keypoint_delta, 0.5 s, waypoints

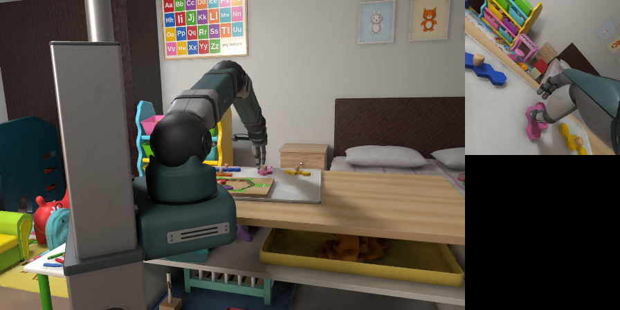R 103 328 1456, 5 99 16, 28 -17 95, 36, tips 15 22 125, 24 73 126, 7 73 125. Base. Camera 371, -1 19 98, 100 3 0

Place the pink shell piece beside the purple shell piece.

R524496501492494477486512449t500507499i499491499m500492499 B500500500
